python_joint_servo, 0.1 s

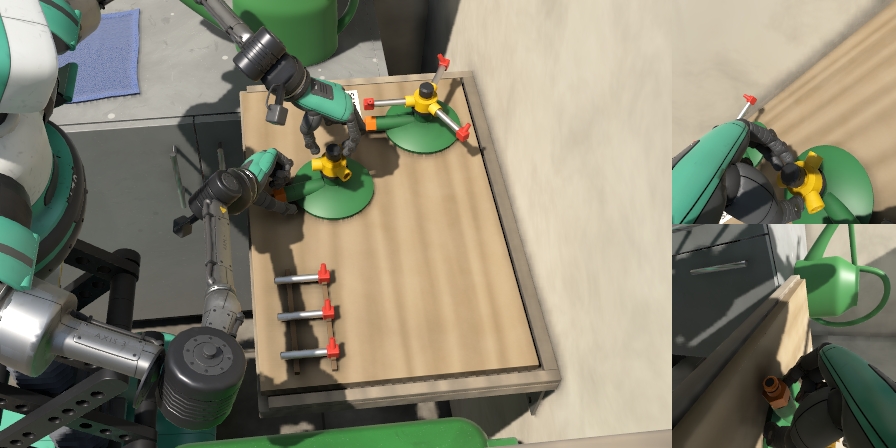R joints 82 23 -100 115 26 -44 5, 417 139 39, 66 10 -74, -14 99 1, 25, tips 15 19 124, 15 74 125, 6 43 74, -10 40 66, -21 39 60. L joints 81 60 -75 123 51 -79 66, 492 172 120, 0 -1 -100, -100 -4 0, 36, tips 15 -21 124, 24 -72 126, 7 -72 125, -10 -40 66, -22 -39 59. Torso joints 264. Base. Camera 436 -788 1191, 4 60 -80, 100 -6 1
right.servo_j([1.437, 0.395, -1.754, 2.000, 0.461, -0.768, 0.087])
right.gripper.move(0.025)
right.move_thumb(0.015, 0.019, 0.124)
right.move_index(0.015, 0.074, 0.125)
right.move_middle(0.006, 0.043, 0.074)
right.move_ring(-0.010, 0.040, 0.066)
right.move_little(-0.021, 0.039, 0.060)
left.servo_j([1.406, 1.040, -1.308, 2.146, 0.889, -1.381, 1.151])
left.gripper.move(0.036)
left.move_thumb(0.015, -0.021, 0.124)
left.move_index(0.024, -0.072, 0.126)
left.move_middle(0.007, -0.072, 0.125)
left.move_ring(-0.010, -0.040, 0.066)
left.move_little(-0.022, -0.039, 0.059)
torso.move(0.264)
base.move(0.000, 0.000, 0.000)

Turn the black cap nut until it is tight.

right.servo_j([1.440, 0.396, -1.752, 2.003, 0.464, -0.770, 0.087])
right.move_index(0.014, 0.074, 0.125)
right.move_middle(0.006, 0.044, 0.074)
right.move_ring(-0.010, 0.040, 0.067)
right.move_little(-0.021, 0.039, 0.059)
left.servo_j([1.443, 0.865, -1.342, 2.091, 0.810, -1.753, 1.629])
left.gripper.move(0.035)
left.move_thumb(0.015, -0.022, 0.124)
left.move_middle(0.007, -0.072, 0.126)
left.move_little(-0.021, -0.039, 0.060)
torso.move(0.263)
